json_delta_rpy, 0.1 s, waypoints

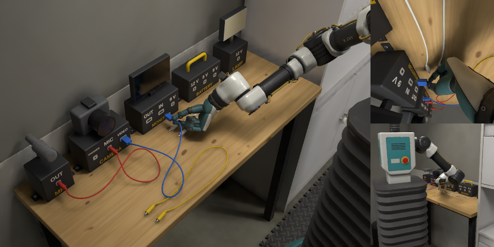R 416 -531 50, 89 -43 -14, -5 20 -98, 0, tips 14 40 125, 16 55 126, 7 45 63, -10 43 56, -22 42 51. Base. Camera 906 369 1018, -36 -62 -69, -87 49 1

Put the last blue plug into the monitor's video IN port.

{"arm": {"position": {"x": 2.2, "y": -9.9, "z": 2.8}, "rotation": {"roll": 1.6, "pitch": 3.4, "yaw": 4.2}, "thumb": {"thumb_x": 2.0, "thumb_y": 13.7, "thumb_z": -4.9}, "index": {"index_x": 2.0, "index_y": -12.9, "index_z": -4.9}, "middle": {"middle_x": -0.1, "middle_y": -0.1, "middle_z": 0.8}, "ring": {"ring_x": -0.1, "ring_y": -1.1, "ring_z": 0.9}, "little": {"little_x": 0.7, "little_y": -0.4, "little_z": 1.3}}, "base": {"forward": -0.1, "left": 0.1, "turn_left": 0.0}}
